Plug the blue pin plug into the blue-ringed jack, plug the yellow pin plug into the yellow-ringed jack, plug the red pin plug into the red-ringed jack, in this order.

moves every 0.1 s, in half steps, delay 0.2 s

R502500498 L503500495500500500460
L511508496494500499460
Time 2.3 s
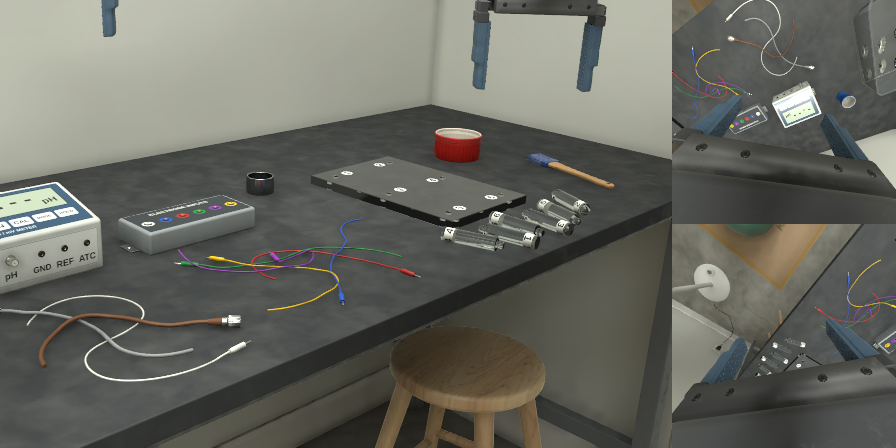C520 R557545498500600500400500492110e682507496 L427532483500600500400500492110e403494360

L529520500484500499460e516582558
L556540507475500499460e526608587
L584556514469500498468e538618607
L601568514469500498500e535586603
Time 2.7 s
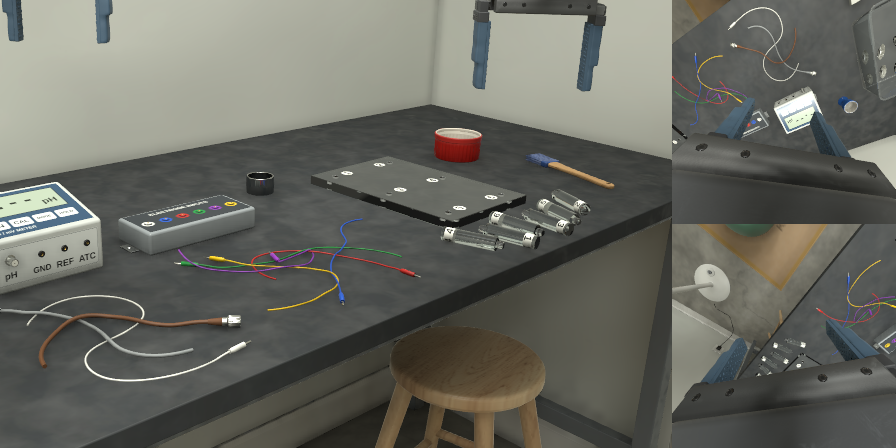C520 R557544498500600500400500492110e682507496 L433536484501599490400500492059e406505368

L601568514471500498500e527538593
L596568511471500500500e520506588
L598570511473500497500e522500591
L602574512473500497500e529510594
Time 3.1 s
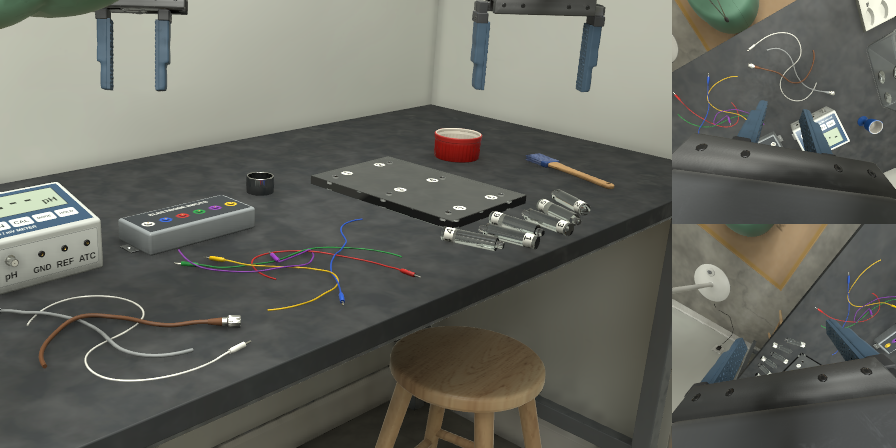C520 R557544498500600500400500492110e682507496 L452550487502595469400500492046e411515385

L605576514473500497500e536518597
L600576512473500497500e542524596
L602578512475500497500e548530596
L600580512475500497500e550522596
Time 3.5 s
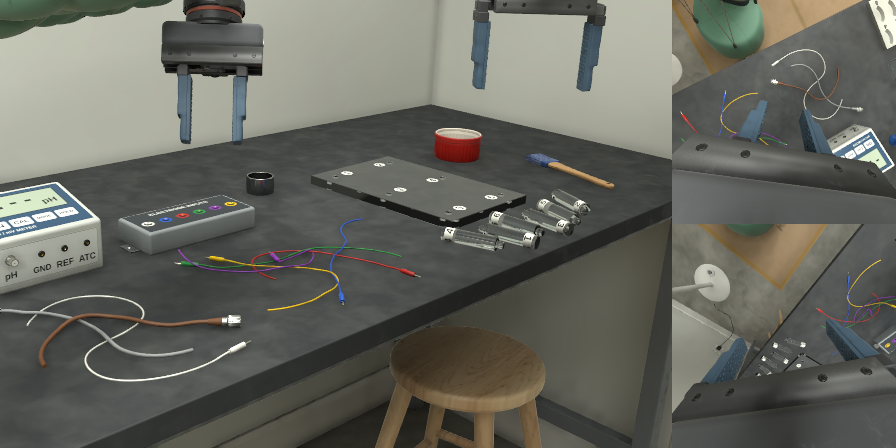C520 R557545498500600500400500492110e682507496 L473565490504587451400500493046e417517403

L600580510475500499500e551504602
L598580509475500499500e554488607
L595584507475500497500e561480612
L582580504477500496500e562480604
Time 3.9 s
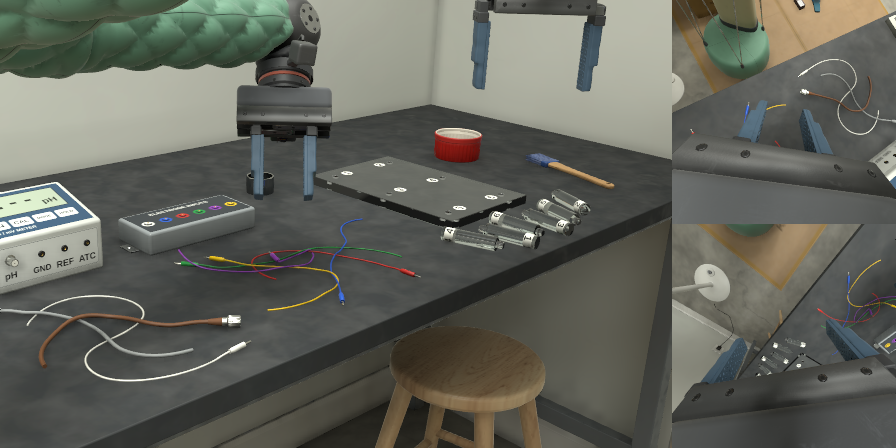C520 R557544498500600500400500492110e682507496 L496584493504575433400500493046e426518422

L559566498484500499500e551480582
L534548495492500500500e535484554
L513522495e520492529
hold
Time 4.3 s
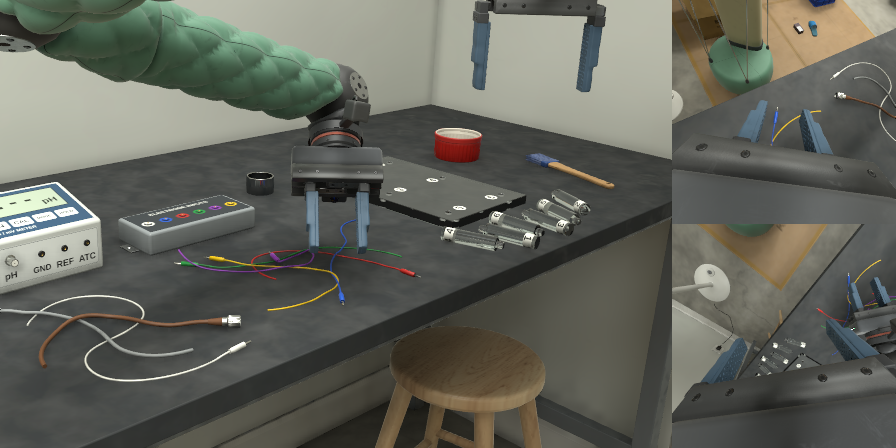C520 R557545498500600500400500492110e682507496 L506596493505567426400500493046e435513437

hold
hold
hold
hold
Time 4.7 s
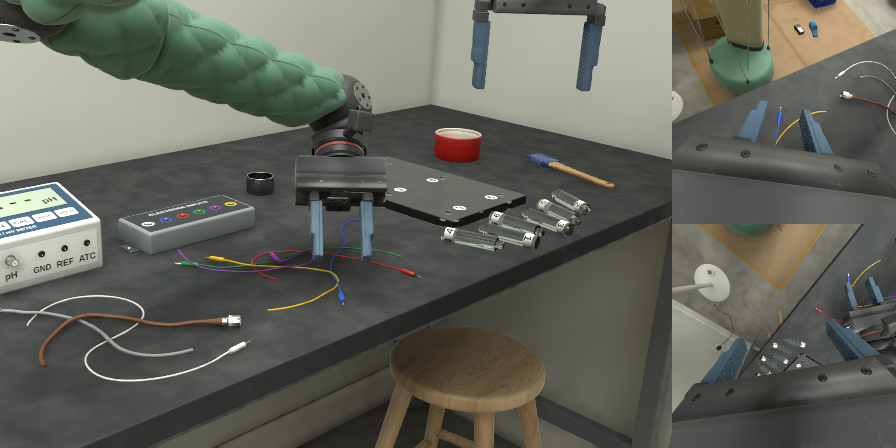C520 R557544498500600500400500492110e682507496 L506596493505567426400500493046e435513438

L504500497
hold
hold
hold
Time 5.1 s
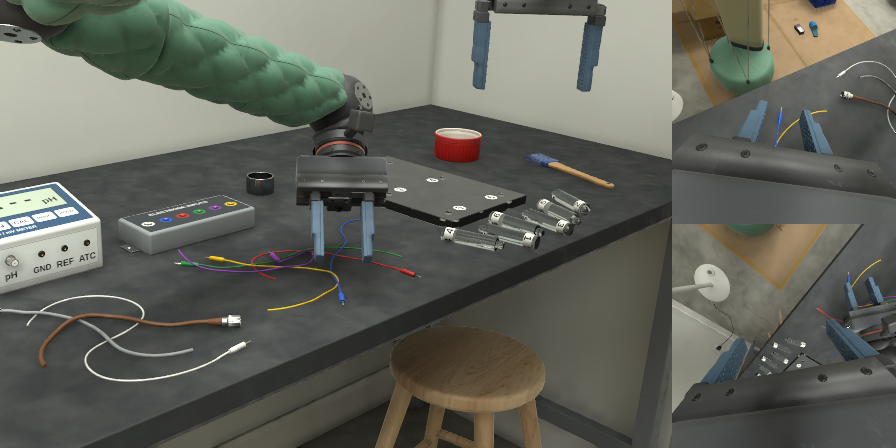C520 R557544498500600500400500492110e682507496 L506596493505567426400500493046e435513438

L504510497500498500473
L503522495
L503534493500498500500
L503540493500498500500
L503538493
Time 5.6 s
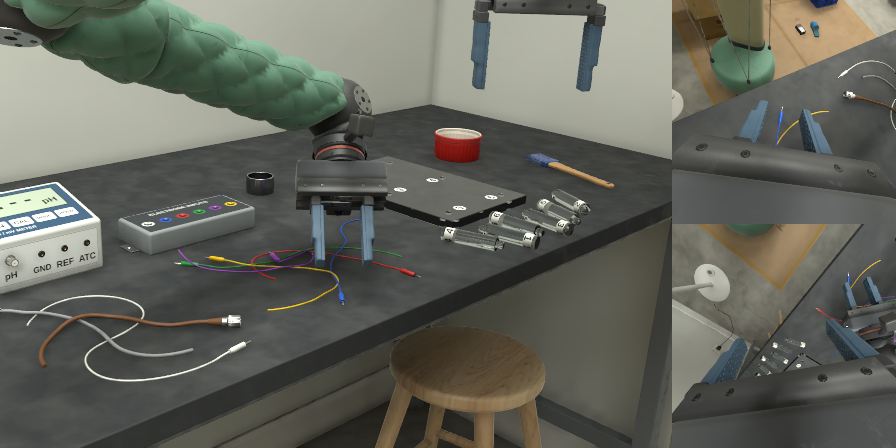C520 R557544498500600500400500492110e682507496 L506599493506567426400500492025e436515437

L501530496
L502520498
L502514498
L502508498
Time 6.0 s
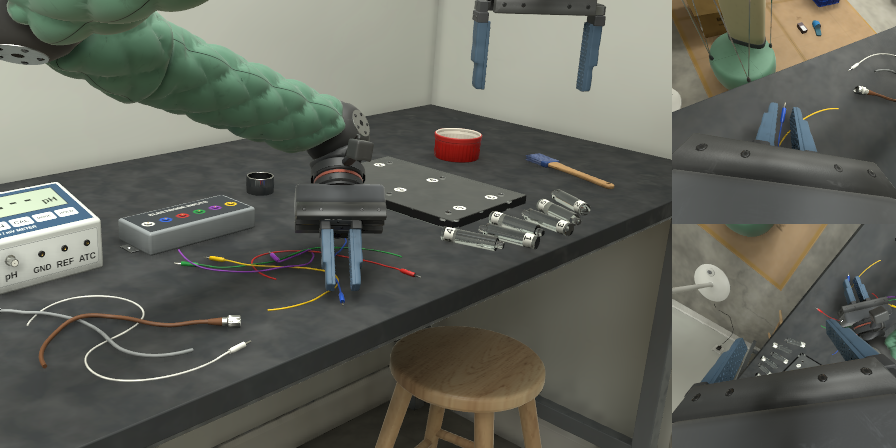C520 R557544498500600500400500492110e682507496 L506606492507567426400500491019e437518438

hold
hold
L502502498
L502500498500498500490
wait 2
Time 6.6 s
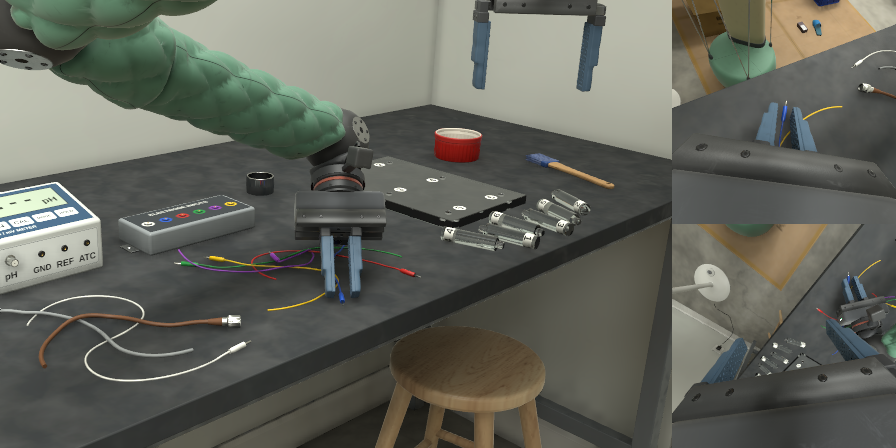C520 R557544498500600500400500492110e682507496 L507607492507567426400500491019e437518438

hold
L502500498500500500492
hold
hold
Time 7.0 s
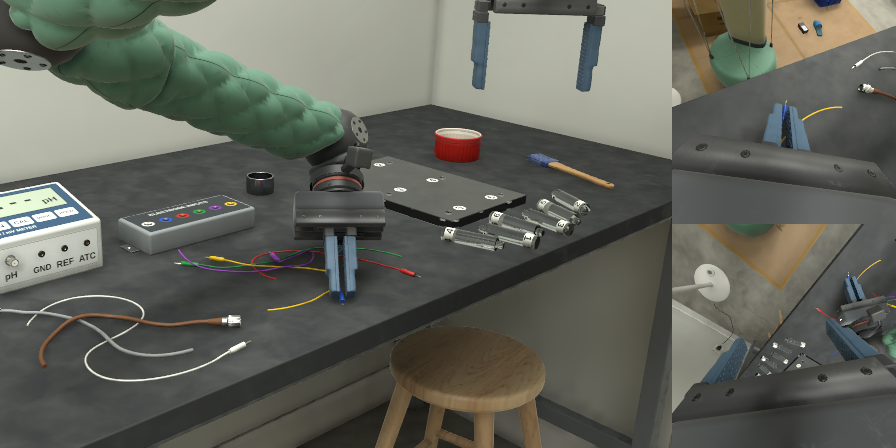C520 R557544498500600500400500492110e682507496 L507607492507567426400500490005e437518437

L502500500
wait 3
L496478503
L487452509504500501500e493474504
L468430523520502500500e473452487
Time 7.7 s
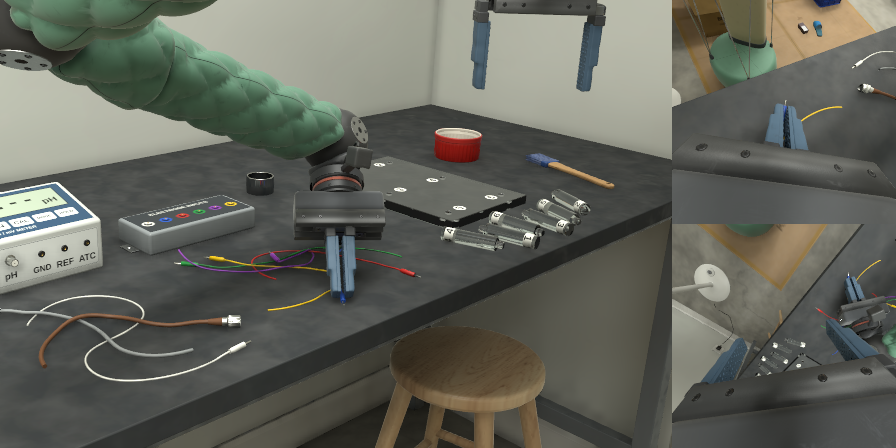C520 R557544498500600500400500492110e682507496 L506606492507566426400500490005e437518437

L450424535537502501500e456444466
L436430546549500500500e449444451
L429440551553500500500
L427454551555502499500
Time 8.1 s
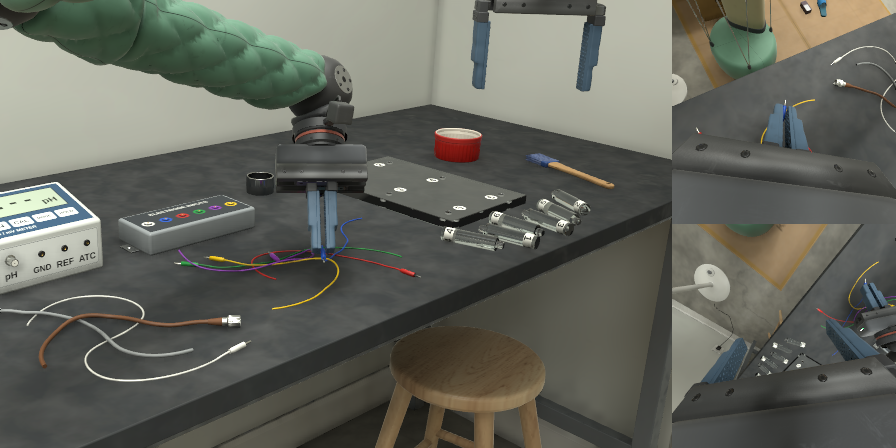C520 R557544498500600500400500492110e682507496 L497592499507581442400502491005e428506430

L431462551555502501500
L428468549555502501500
L430472549555502501500
L430480547556502503500
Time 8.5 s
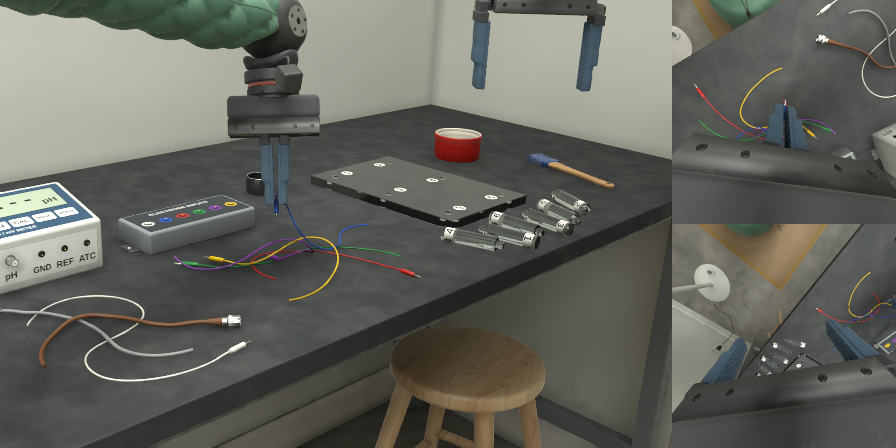C520 R557544498500600500400500492110e682507496 L482583510506597477400505494005e418499415

L430484547556502503500e471482436
L429490545556502503500
L429494545558502503500
L431502544556502505500
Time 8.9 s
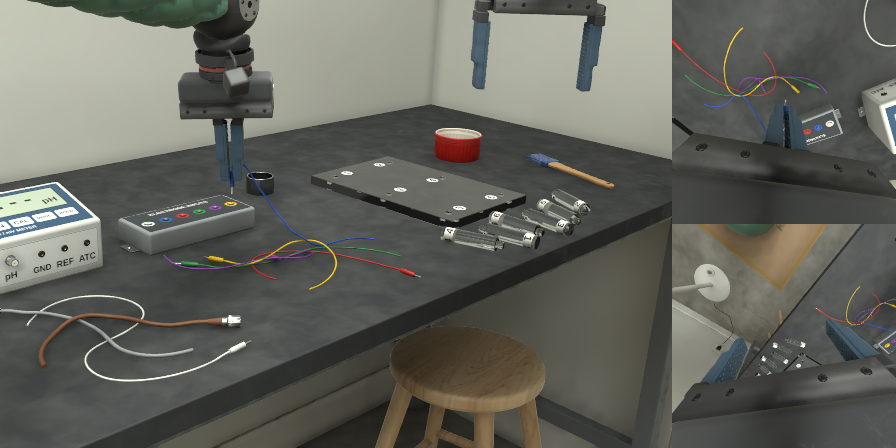C520 R557544498500600500400500492110e682507496 L466579520504599516400505498005e411495400

L431508544556502505500
L435518542556502505500
L438528539554502505500
L456540527540502504500
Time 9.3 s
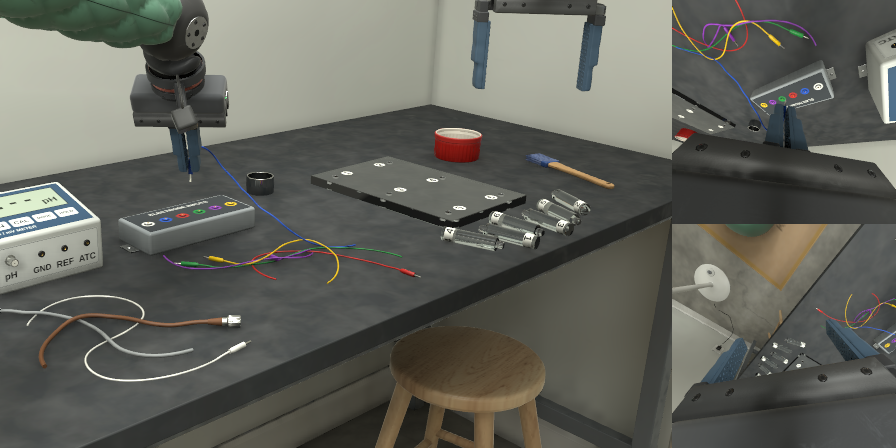C520 R557544498500600500400500492110e682507496 L452581529502585552400502501005e407495388

L473546518523500502500
L489540508
L496532501
L502516498
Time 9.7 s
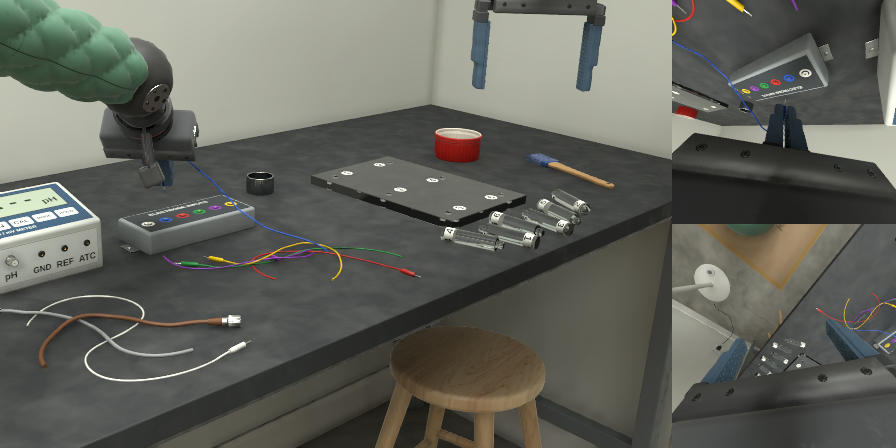C520 R557544498500600500400500492110e682507496 L445588534501574567400500501005e407499386

hold
hold
L502500498
L504502497
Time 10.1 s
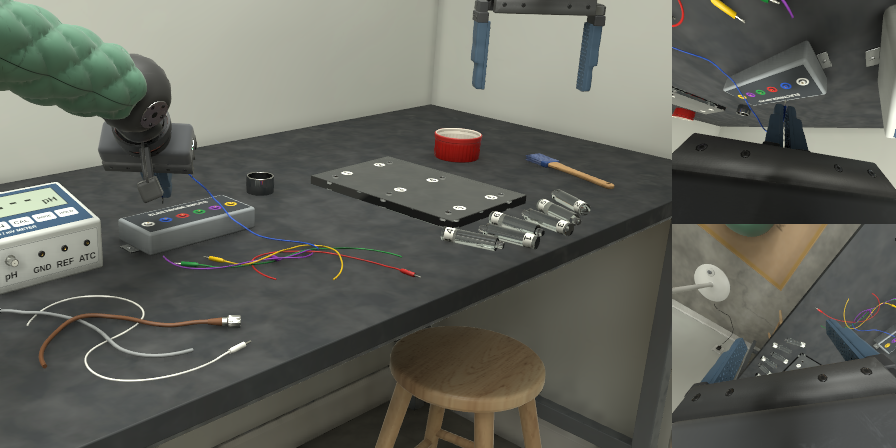C520 R557544498500600500400500492110e682507496 L445590534501574567400500501005e408500386

L506512499
L508520498e506506519
L506522499
L504516499
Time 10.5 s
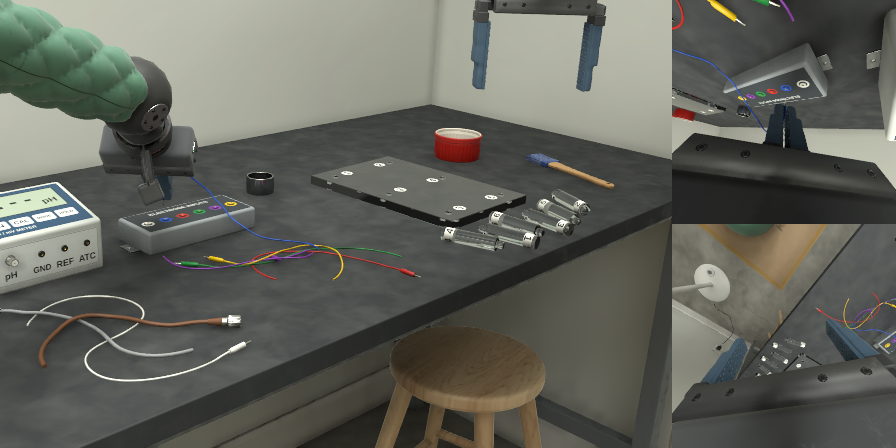C520 R557544498500600500400500492110e682507496 L446593534501574567400500501005e408501387

hold
hold
hold
hold
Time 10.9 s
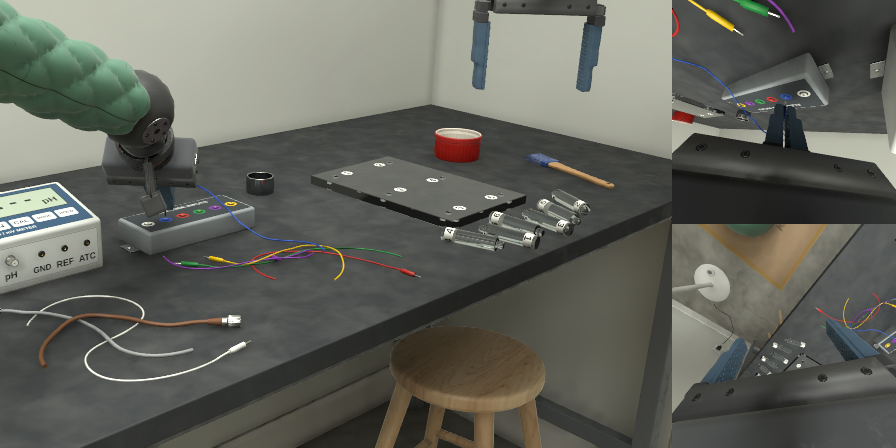C520 R557544498500600500400500492110e682507496 L446595534501574567400500501005e408501388

L504502499
hold
L502504500
L502504498
L502506498
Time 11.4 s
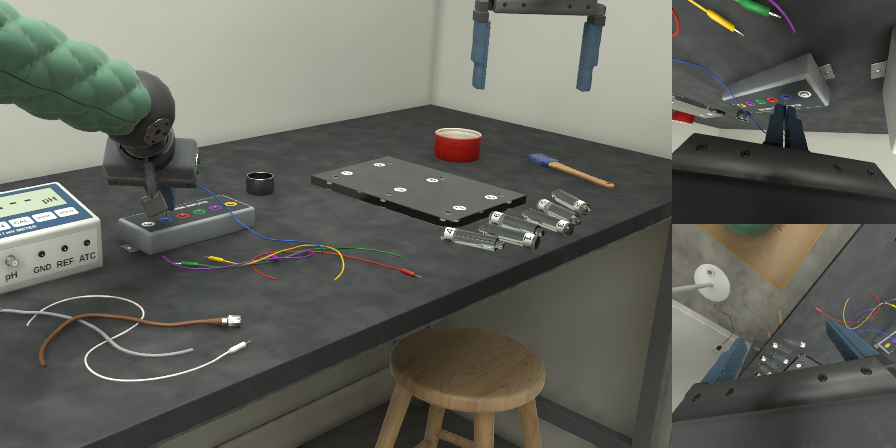C520 R557544498500600500400500492110e682507496 L446595534501574567400500501005e408501388

L502506498
hold
L504504497
hold
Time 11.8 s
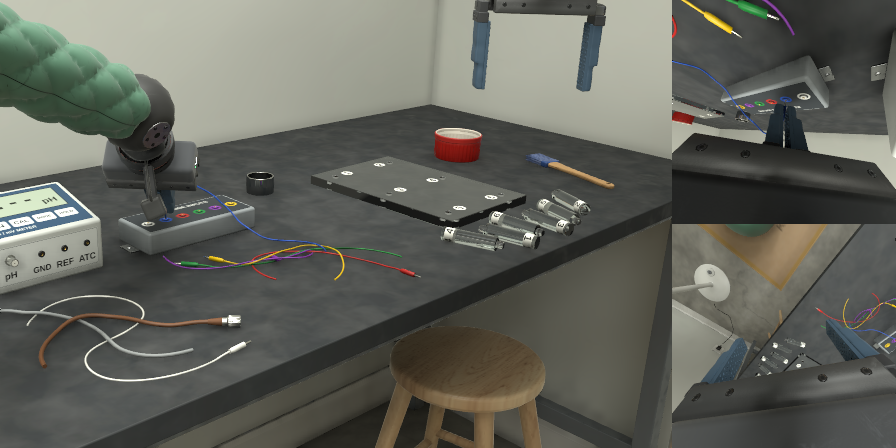C520 R557544498500600500400500492110e682507496 L446596534501574567400500501005e409502388

hold
L502506498
L502510498
L502514498
L504516499
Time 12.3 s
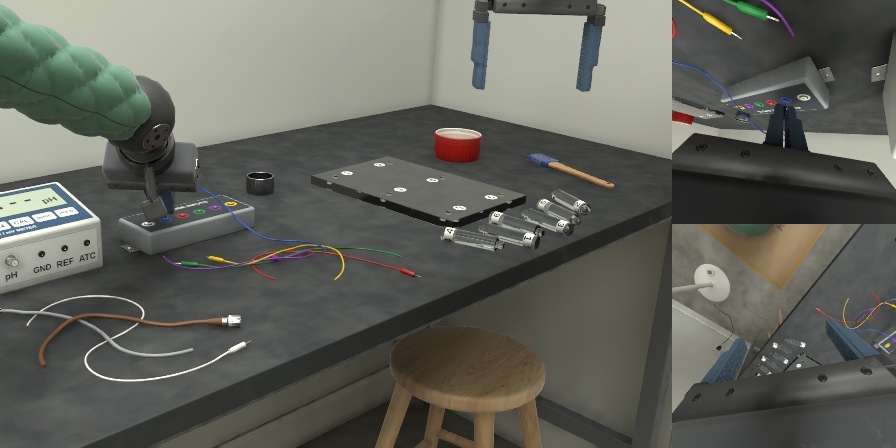C520 R557544498500600500400500492110e682507496 L446597534501574567400500501005e409502389

hold
L504512497
hold
L504506497
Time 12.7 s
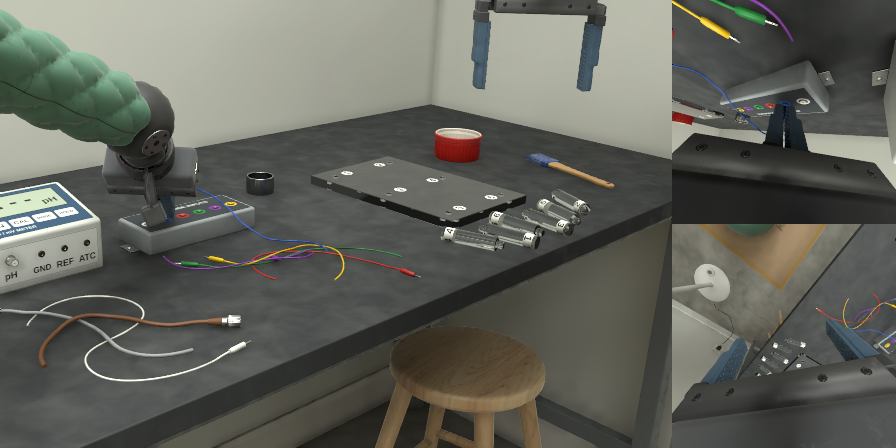C520 R557544498500600500400500492110e682507496 L446598534501574568400500501005e409503389

hold
L504504497
L504502499
L504500499
hold
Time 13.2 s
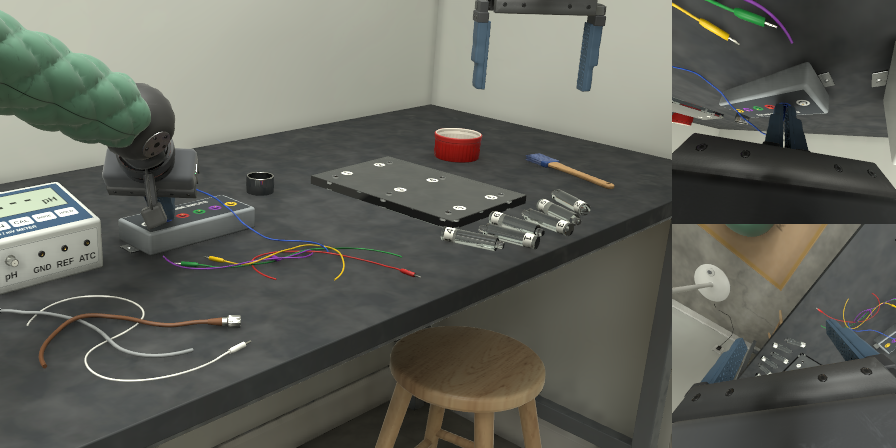C520 R557544498500600500400500492110e682507496 L446598534501574567400500501005e409503389

hold
L504500497500500502510
hold
hold
hold
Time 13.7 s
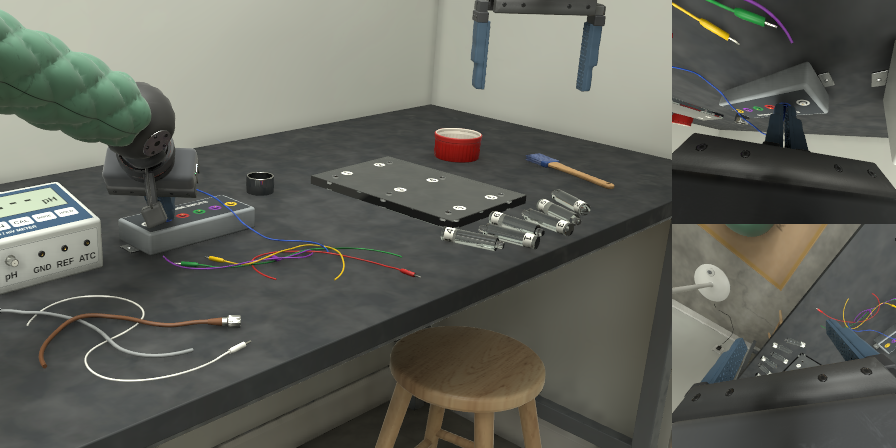C520 R557544498500600500400500492110e682507496 L446598534500574567400500501009e409503389

hold
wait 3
L502498498
hold
hold
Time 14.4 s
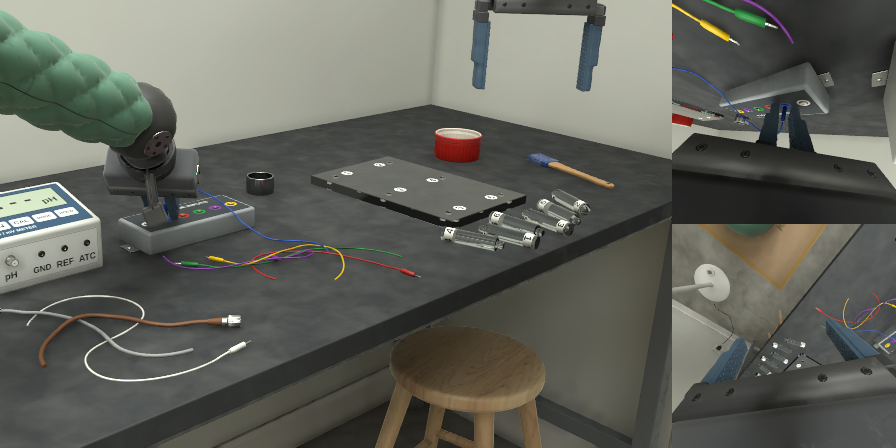C520 R557544498500600500400500492110e682507496 L446598534500574567400500501015e409503389

L502500498
hold
L501496496
L505478485
L509458472500502502500
L513452465498512519500
L520460465495522538500
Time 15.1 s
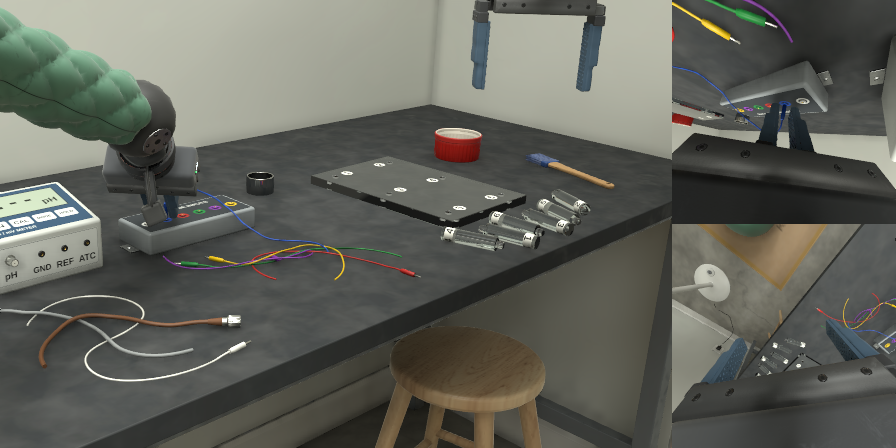C520 R557545498500600500400500492110e682507496 L446595533500574567400499501015e408501386

L521472471491528549500
L520482478489530549500
L521488482488530549500
L521490482486530550531e506496529
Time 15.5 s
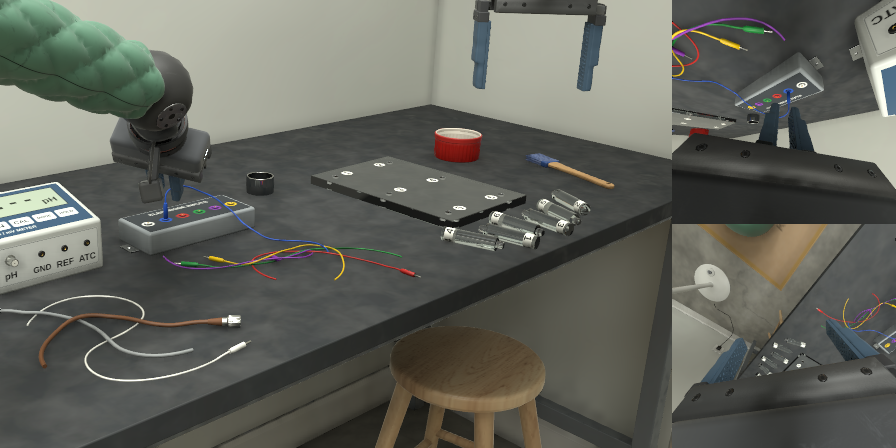C520 R557544498500600500400500492110e682507496 L449588526491576565405474517015e407498384

L521494482483530548500e507496533
L519494484481530549500e510500539
L519498484481530547500e509502537
L522500485479530547500
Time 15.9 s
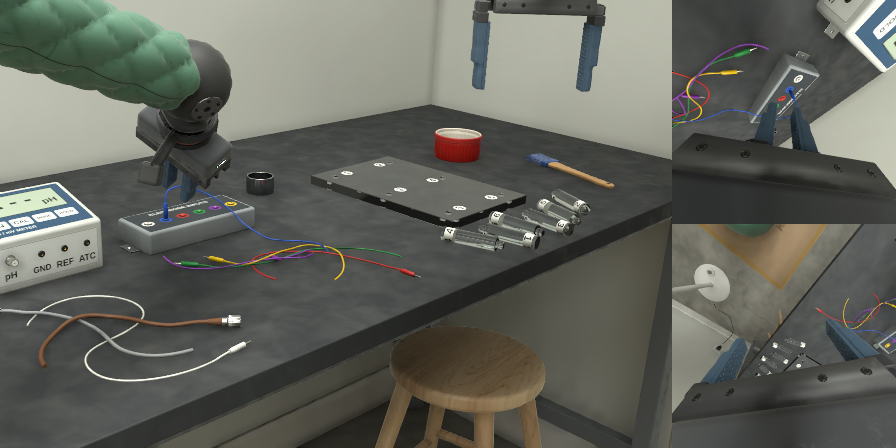C520 R557544498500600500400500492110e682507496 L453586523478577560425447541042e408497388

L520502488477530546500
L520502488474530544500
L522502489472530544500
L522504489472530544500
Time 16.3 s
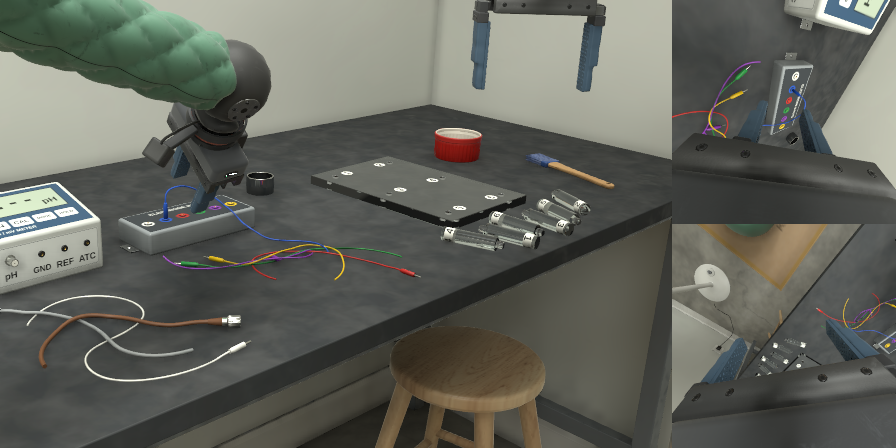C520 R557544498500600500400500492110e682507496 L457586520466577554456436563046e409497395

L520508490470530543500
L519508492467528541500
L521510494467528539500e525498564
L521512494465528540500e525498562
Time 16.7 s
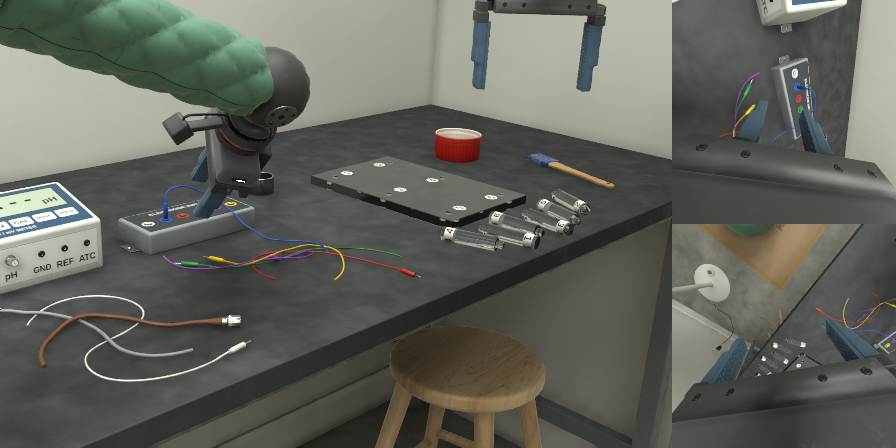C520 R557544498500600500400500492110e682507496 L461587519453575547492443582046e413498404

L519512494463528538500e530500565
L519516494462526536500
L518518496460526535500
L518524496460526533500
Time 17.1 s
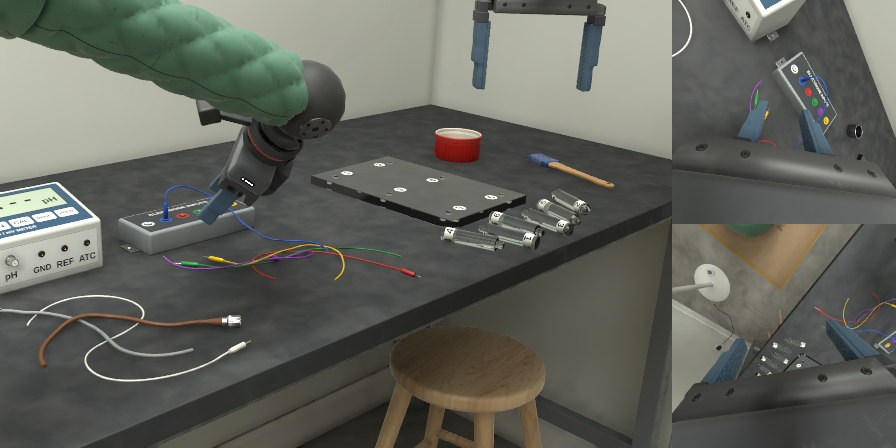C520 R557544498500600500400500492110e682507496 L464590518442571539522467592046e417497415

L510526498468520525500
L504528499479512517500
L500518498489506508500
hold
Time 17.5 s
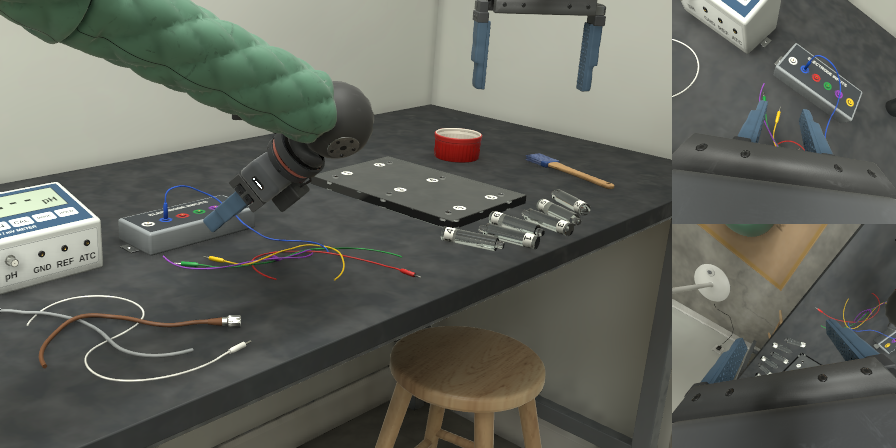C520 R557544498500600500400500492110e682507496 L467595518434568532541496591046e422498424

hold
L504500497
hold
hold
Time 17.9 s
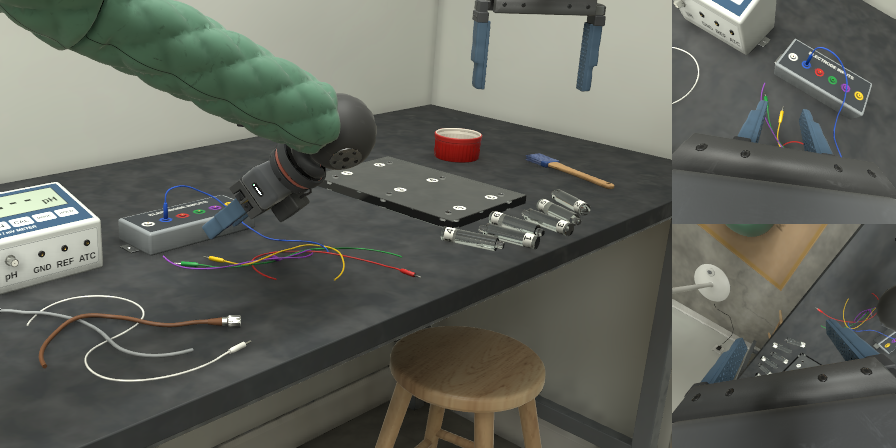C520 R557544498500600500400500492110e682507496 L466596518433567531542500591046e423499425

L502500500
L504500499
L504500499
hold
hold
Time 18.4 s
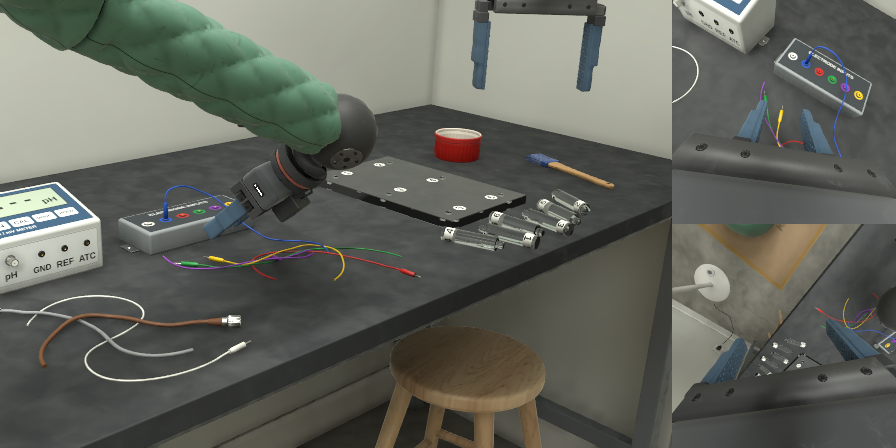C520 R557544498500600500400500492110e682507496 L467597518433567531542500591046e423499425

L500506500500500500472
L498514500500502500500
L496522503500504502500
L495528503500504502500
L495532503
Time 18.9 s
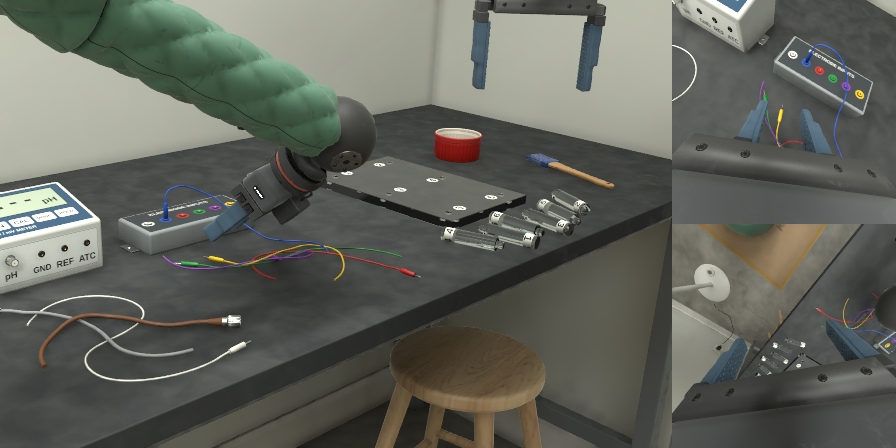C520 R557544498500600500400500492110e682507496 L466598518433567532543500590024e423500425

L496532501500502500500
L500526500
L500520500e509506513
L500514500e509504513
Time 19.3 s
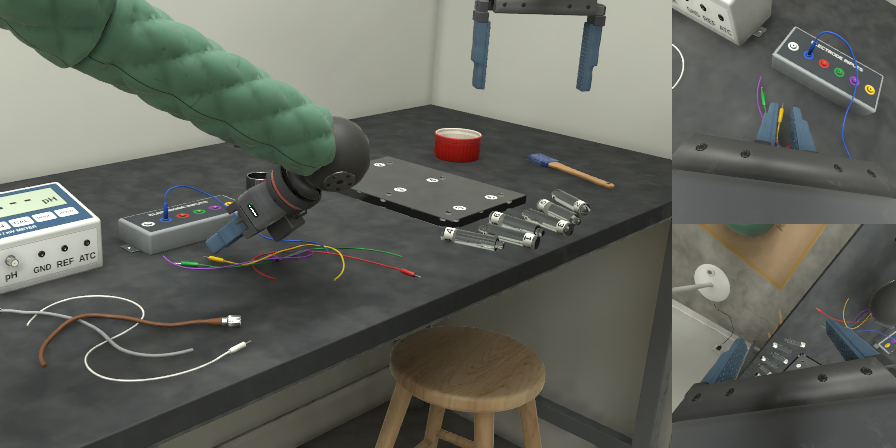C520 R557544498500600500400500492110e682507496 L465605519433567533545500589018e424503426

L502510498e509504513
L504506497
hold
hold
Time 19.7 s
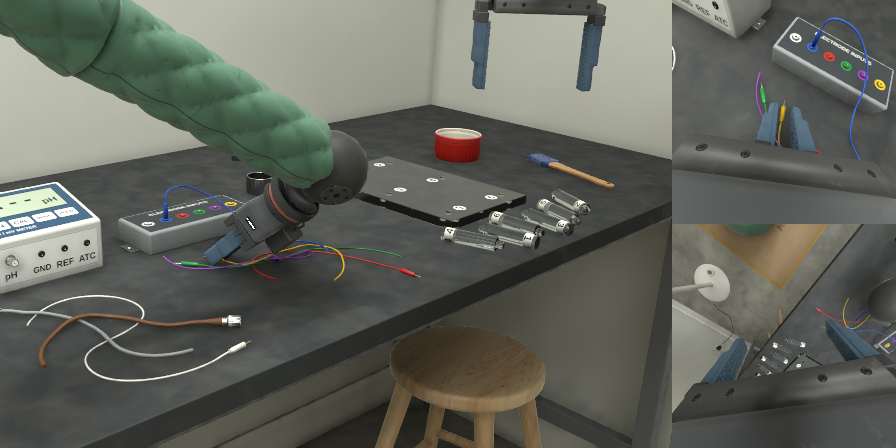C520 R557544498500600500400500492110e682507496 L465607519433567533545500589018e425503427

L504502497
L504500497500500498491
hold
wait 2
L502500500500500500493
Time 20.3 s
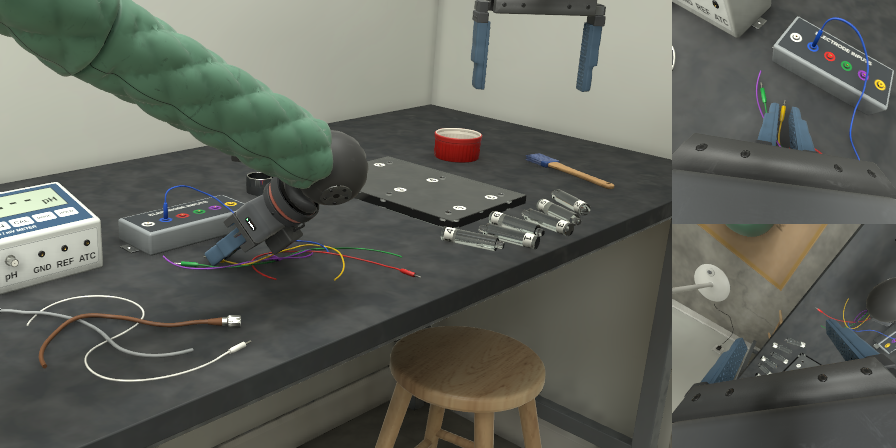C520 R557544498500600500400500492110e682507496 L465607519434567533545500589007e425503427

hold
hold
hold
L502474502
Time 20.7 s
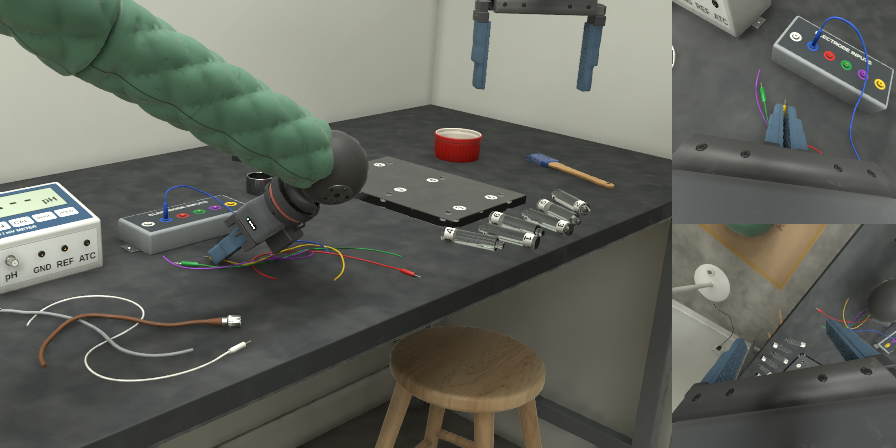C520 R557544498500600500400500492110e682507496 L465607519434567533545500589005e425503427

L504448507504498499500
L505436515518488488500
L504444520532478477500
L505454524539472472500
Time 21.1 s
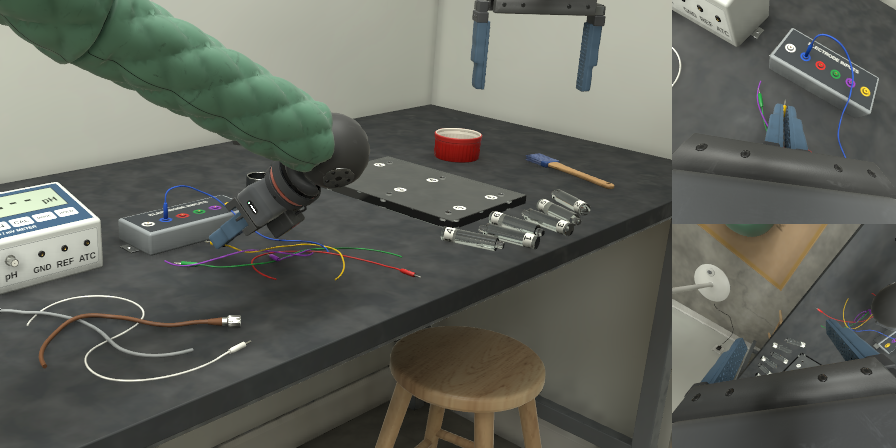C520 R557544498500600500400500492110e682507496 L466598522435568535540491591005e423500425

L506460527541470469500
L506468527538468468500e496502493
L506472527538468468500
L506476527538468468500
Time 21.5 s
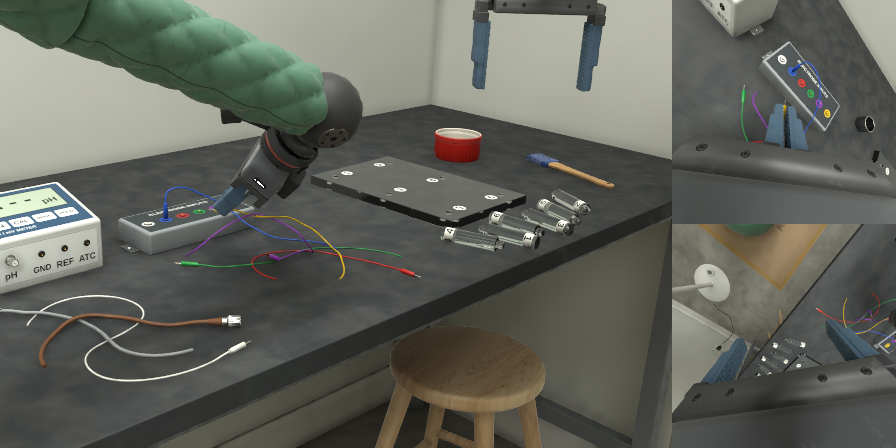C520 R557544498500600500400500492110e682507496 L466591527442571540518463591005e420500420

L505480525536470466500
L503480526536470464500
L503480526534468465500
L503484526532468465500
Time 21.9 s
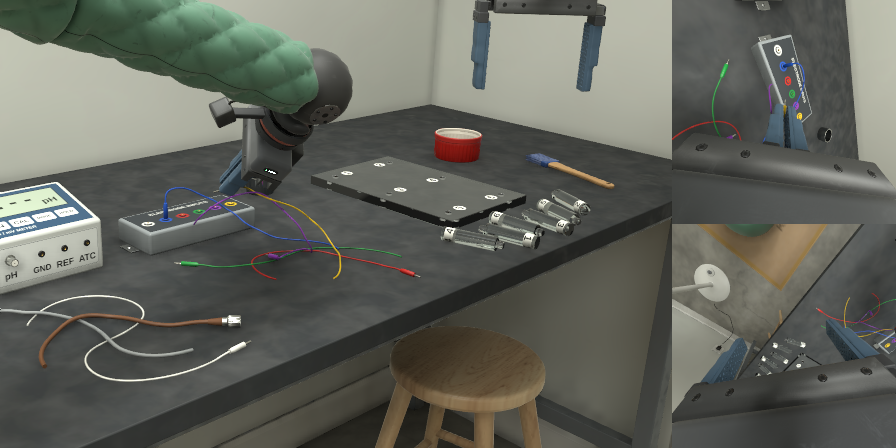C520 R557544498500600500400500492110e682507496 L467586533449573547485440578005e419502416

L504486528531468463500
L503488526531468461500e502510498
L503490524531466461500e502510500
L501490524529466460500
